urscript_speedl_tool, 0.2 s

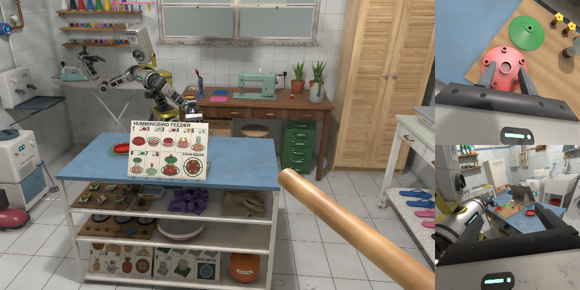R -882 434 2414, 72 7 -69, -69 -6 -72, 110. L -140 813 1983, 16 75 -65, -97 -1 -25, 48. Base. Camera 880, 0 42 91, 100 0 0

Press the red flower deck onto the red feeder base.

speedl(in_tool([0.000, 0.000, 0.000, 0.00, 0.00, 0.00]), a=5) # right
rq_move(0) # right
speedl(in_tool([0.004, -0.004, 0.059, 0.02, 0.01, 0.02]), a=5) # left
rq_move(143) # left
set_base([0.000, 0.000, 0.00])
